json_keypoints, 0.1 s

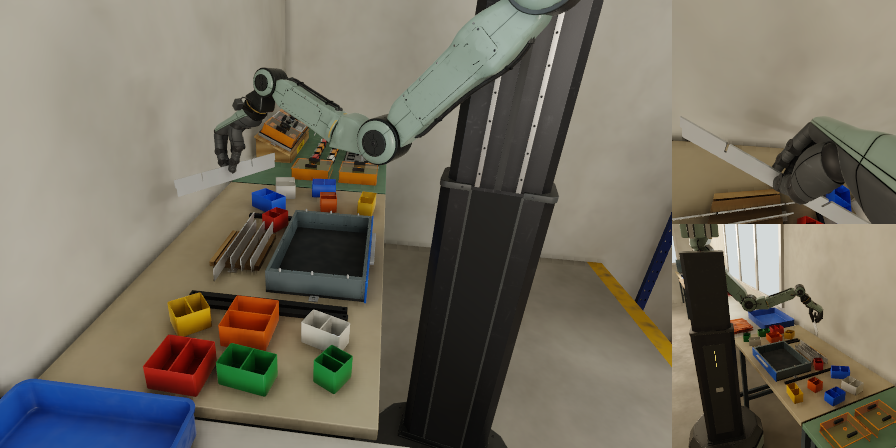R -47 -700 269, 17 0 -99, -28 -96 -5, 0, tips 19 47 149, 31 62 150, 8 63 149, -14 51 68. Base. Camera 933 -50 653, -85 -29 -43, -34 94 4
{"arm": {"points": [-66.9, -700.5, 387.3, -44.2, -690.9, 269.4, -49.8, -710.1, 268.5], "thumb": [19.2, 46.6, 148.5], "index": [30.7, 62.4, 150.0], "middle": [7.6, 63.4, 149.3], "ring": [-13.5, 51.4, 67.5]}, "base": [0.0, 0.0, 0.000]}

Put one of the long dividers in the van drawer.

{"arm": {"points": [-70.7, -686.5, 379.0, -45.0, -679.3, 261.5, -54.8, -696.7, 260.0], "thumb": [21.6, 63.3, 142.9], "index": [28.4, 53.1, 146.3], "middle": [7.1, 56.5, 146.0], "ring": [-13.5, 50.5, 68.0]}}
